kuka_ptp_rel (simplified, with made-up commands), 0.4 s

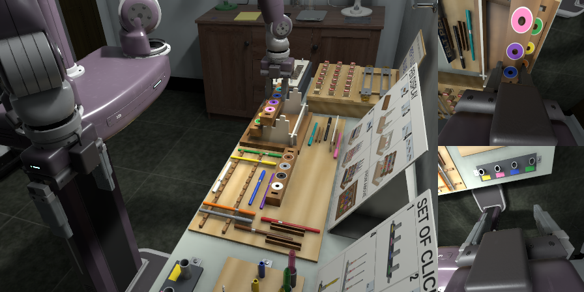R joints 39 -3 24 130 0 30 -39, 251 -341 1095, 0 0 -100, 0 -100 0, 94. L joints 33 38 28 95 1 19 -124, 379 394 930, 0 -1 -100, -100 1 0, 36. Torso joints 819. Base. Camera 612 -634 1459, -33 76 -56, 93 35 -8

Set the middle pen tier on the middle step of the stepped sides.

R: PTP_REL {A1 -0.07, A2 -0.03, A3 0.00, A4 0.03, A5 -0.03, A6 0.00, A7 0.10}
L: PTP_REL {A1 0.07, A2 0.45, A3 -0.10, A4 -0.52, A5 0.00, A6 0.17, A7 -0.07}
L: GRIP(1.4)
